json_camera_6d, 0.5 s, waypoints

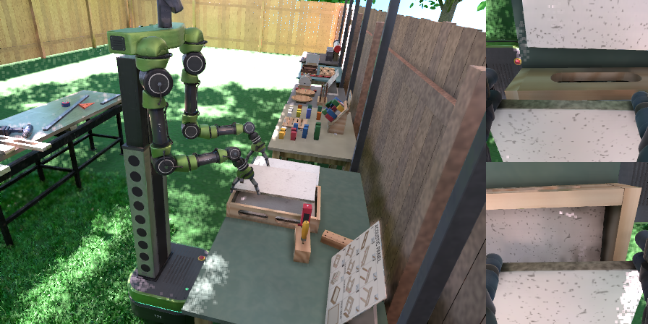R 11 156 1740, -2 86 51, -99 -10 13, 126, tips 0 -75 146, 12 73 146, -12 73 147. L 88 13 2018, -5 92 40, 95 16 -26, 126, tips 0 75 146, 12 -74 146, -12 -73 147. Base. Camera 1867, 6 -89 -46
{"right": {"position": [0.011, 0.156, 1.740], "rotation": [-0.168, 0.504, -0.847, -0.986, -0.101, 0.135], "gripper": 0.126, "thumb": [0.000, -0.075, 0.146], "index": [0.012, 0.073, 0.146], "middle": [-0.012, 0.073, 0.147]}, "left": {"position": [0.088, 0.013, 2.018], "rotation": [0.305, -0.368, 0.878, 0.951, 0.163, -0.262], "gripper": 0.126, "thumb": [0.000, 0.075, 0.146], "index": [0.012, -0.074, 0.146], "middle": [-0.012, -0.073, 0.147]}, "base": [0.000, 0.000, 0.000]}

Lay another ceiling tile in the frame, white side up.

{"right": {"position": [0.015, 0.148, 1.748], "rotation": [-0.134, 0.521, -0.843, -0.991, -0.073, 0.113], "gripper": 0.126, "thumb": [0.000, -0.075, 0.146], "index": [0.012, 0.073, 0.147], "middle": [-0.012, 0.070, 0.148]}, "left": {"position": [0.086, 0.017, 2.012], "rotation": [0.330, -0.341, 0.880, 0.943, 0.165, -0.289], "gripper": 0.126, "thumb": [0.000, 0.080, 0.143], "index": [0.012, -0.073, 0.146], "middle": [-0.012, -0.073, 0.146]}, "base": [-0.005, -0.048, -0.002]}
